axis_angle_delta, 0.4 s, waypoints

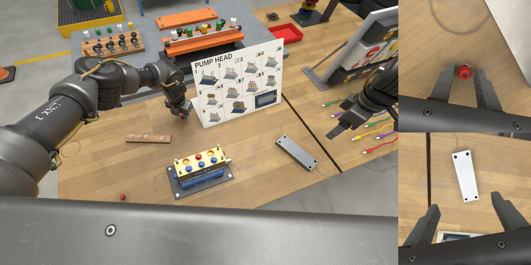R 441 -417 252, 1 0 -100, -69 72 -1, 76. L 621 109 28, 13 -6 -99, -38 -93 0, 31. Base. Head 3 60. Camera 117 3 751, 50 2 -87, 5 -100 0

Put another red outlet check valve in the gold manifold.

right position: 0.0 0.0 0.0
left position: -0.1 0.0 0.0; gripper: 0.2
base: 0.0 0.0 0.0
